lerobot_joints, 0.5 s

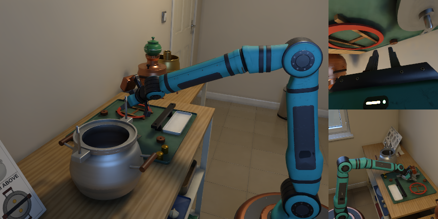R joints 2 8 106 -50 23 62, 871 -95 75, 72 -33 -62, 42 91 0, 29. Camera 414 994 601, 22 -88 -42, -97 -26 4
{"j1.pos": 2.0, "j2.pos": 8.2, "j3.pos": 106.2, "j4.pos": -49.5, "j5.pos": 23.3, "j6.pos": 61.6, "grip.pos": 26}

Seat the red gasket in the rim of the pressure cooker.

{"j1.pos": 2.4, "j2.pos": 10.5, "j3.pos": 106.8, "j4.pos": -54.5, "j5.pos": 21.2, "j6.pos": 66.8, "grip.pos": 26}
